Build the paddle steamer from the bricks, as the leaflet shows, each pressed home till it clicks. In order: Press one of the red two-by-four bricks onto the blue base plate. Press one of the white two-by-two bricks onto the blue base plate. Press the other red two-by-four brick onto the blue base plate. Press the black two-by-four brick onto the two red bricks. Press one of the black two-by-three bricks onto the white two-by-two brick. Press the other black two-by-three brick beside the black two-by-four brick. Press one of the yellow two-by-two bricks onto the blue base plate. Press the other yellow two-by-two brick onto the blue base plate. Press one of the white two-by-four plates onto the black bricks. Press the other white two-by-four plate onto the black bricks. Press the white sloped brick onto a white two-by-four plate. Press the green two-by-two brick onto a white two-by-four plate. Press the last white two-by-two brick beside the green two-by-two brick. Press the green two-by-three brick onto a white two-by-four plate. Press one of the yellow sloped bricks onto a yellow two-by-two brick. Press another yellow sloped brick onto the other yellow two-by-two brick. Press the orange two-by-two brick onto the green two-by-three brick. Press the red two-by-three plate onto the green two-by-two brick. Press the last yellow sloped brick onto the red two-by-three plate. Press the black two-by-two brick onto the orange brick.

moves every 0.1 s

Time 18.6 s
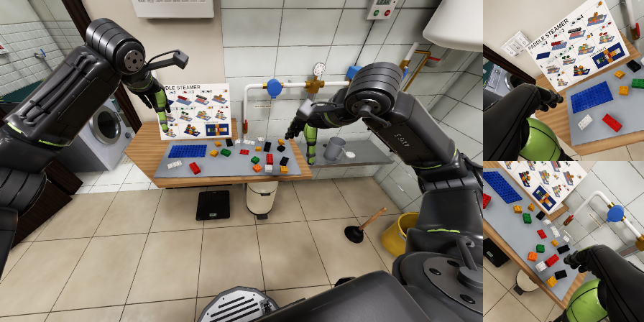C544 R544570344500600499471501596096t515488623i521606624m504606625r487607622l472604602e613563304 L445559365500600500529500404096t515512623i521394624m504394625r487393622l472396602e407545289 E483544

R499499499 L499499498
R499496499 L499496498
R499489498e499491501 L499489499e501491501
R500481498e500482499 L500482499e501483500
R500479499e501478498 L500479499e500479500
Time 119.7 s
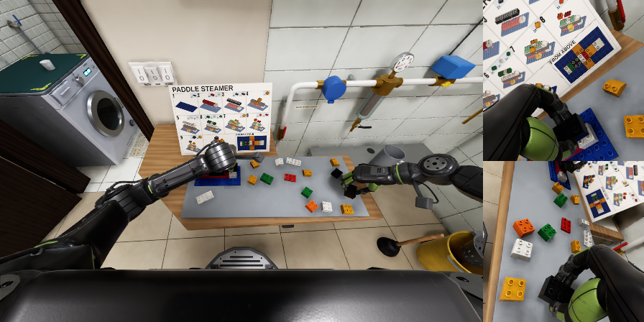C553 R603631320500600500413500549025t515526624i524566626m507567625r490543556l478542551e636548245 L493627343500600500500500400025t515473624i524432625m507432625r490457556l478459551e422600294 E500554

L500502500500500501500
hold
hold
L498502498
L497506498500501500500
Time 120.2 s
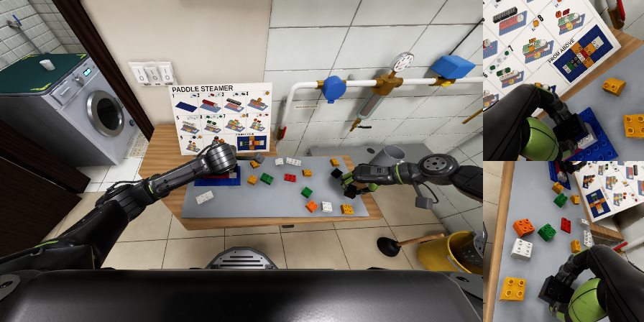C553 R603631320500600500413500549025t515526624i524566626m507567625r490543556l478542551e636548245 L493628343499600500500500400025t515473624i524432625m507432625r490457556l478459551e422600294 E500554

L497508498
L498508499
L498507499
L497506499
L497505499
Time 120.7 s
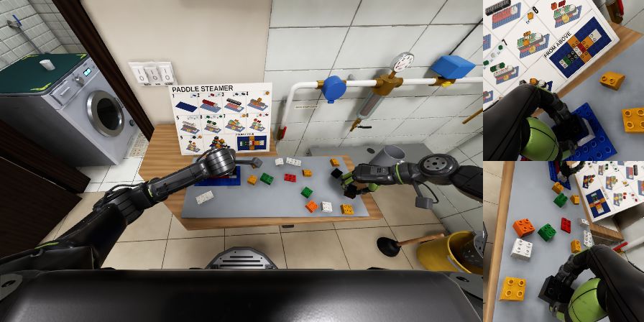C553 R603631320500600500413500549025t515526624i524566626m507567625r490543556l478542551e636548245 L492633343499600500499500400025t515473624i524432625m507432625r490457556l478459551e421601292 E500554

L498505499
hold
hold
L498500500500498500500
L497500500500497500500
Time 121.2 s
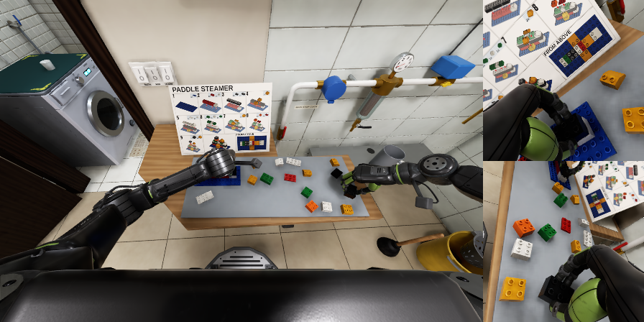C553 R603631320500600500413500549025t515526624i524566626m507567625r490543556l478542551e636548245 L492634343499600500501500400025t515473624i524432625m507432625r490457556l478459551e421602291 E500554

L498500499
L499500498
L499500500
L499500501500501500500
L499501501
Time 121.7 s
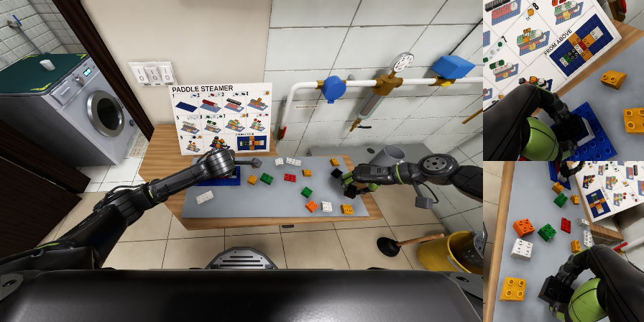C553 R603631320500600500413500549025t515526624i524566626m507567625r490543556l478542551e636548245 L492634343499600500501500400025t515473624i524432625m507432625r490457556l478459551e421602291 E500554

L499502500
L499506499
L498510499
L498514499
L498517499
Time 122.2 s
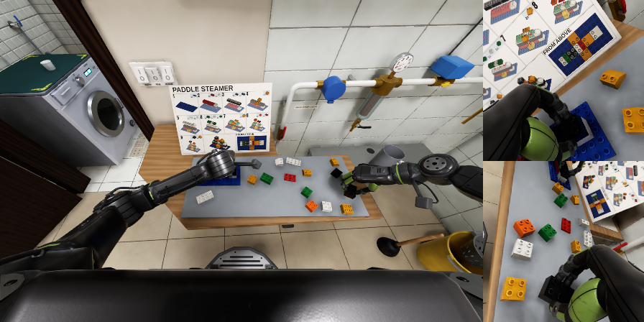C553 R603631320500600500413500549025t515526624i524566626m507567625r490543556l478542551e636548246 L492635344500600501501502400025t514474624i524433625m506433624r490457556l478459551e421602291 E500554

L498515499
hold
L498508499
L498504498
L498503498
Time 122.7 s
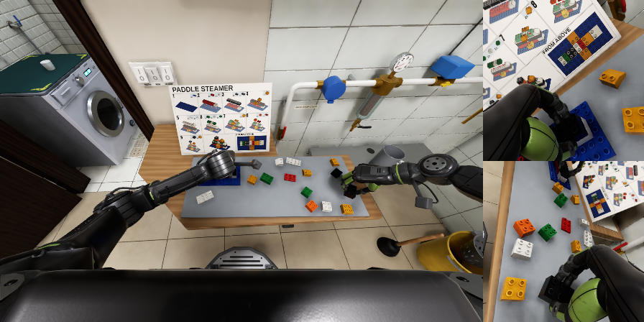C553 R603631320500600500413500549025t515526624i524566626m507567625r490543556l478542551e636548246 L492635343499600501501501400025t514474624i524434625m506433624r490457556l478459551e421602291 E500554

hold
hold
R495491500 L498503499t503474491i498511497m499512496
R488484501500501500500 L498502499t501491498i499504499m500504499
R475483503500503500500 L498500499t500501500i500499500m500499500
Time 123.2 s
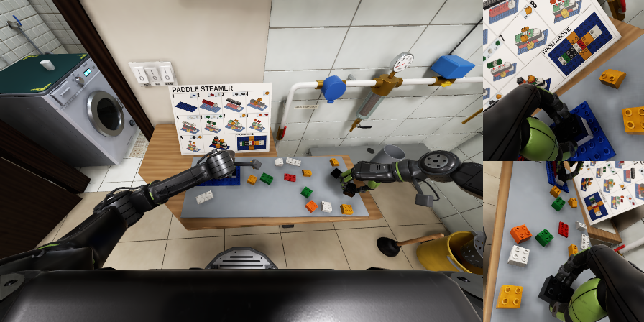C553 R600627320500600500413500550025t515526624i524566626m507567625r490543556l478542551e636547245 L491635343499600501501501400027t514475624i524433625m506433624r490457556l478459551e421602291 E500554

R463485505500506500500 L498498498t500503500i500497500m500497500
R453489507500509500500 L498491498t500505500i500495500m500495500
R449493507500510500500 L496483498500501500500t500507500i500492500m500492500r500502504l500500503e497493507
R448496507501510501500 L486475497500503500500t500505500i500495500m500494500r500501504l500501503e485488505
R449498507500511501500 L473473495500506500500t500502500m500498501r500502507l501502506
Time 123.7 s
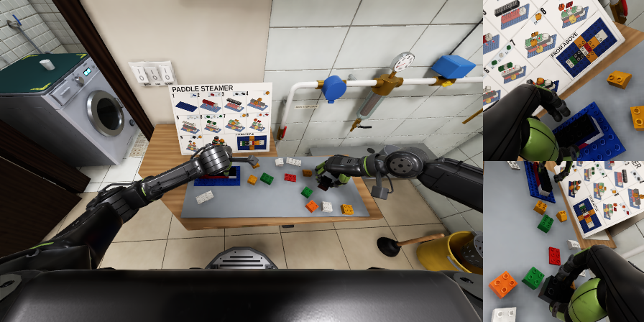C553 R575623324500600500422500563025t515526624i524566626m507567625r490543556l478542551e635553249 L487628342499600500498500400042t514482624i524425625m507424624r490458559l478459553e418600292 E500554

R448499507500512500500e492527527 L461478493500508500500l500501504
R448499508500512500500 L453485493500509500500r500500503l500500503
R449498508501513500500 L450490492500510499500r500500502l500500502
R450499508501513500500 L450493492500511500500r500500502
R450499508500513500500 L451495492500511500500
